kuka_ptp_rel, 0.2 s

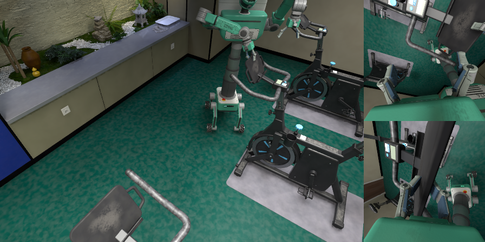R joints 119 19 69 96 109 48 -76, 541 9 1141, 26 43 -87, -46 -74 -50, 17. L joints 154 7 20 74 -14 -83 17, 531 228 1317, 0 0 -100, 0 -100 0, 116. Torso joints 380. Base. Camera 2142 -512 1977, -72 -1 -69, -3 100 2

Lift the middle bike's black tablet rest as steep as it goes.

R: PTP_REL {A1 0.06, A2 1.65, A3 -0.50, A4 2.40, A5 -2.24, A6 -3.17, A7 1.75}
R: GRIP(55.3)
L: PTP_REL {A1 0.10, A2 -0.02, A3 0.02, A4 0.10, A5 0.01, A6 0.02, A7 0.05}
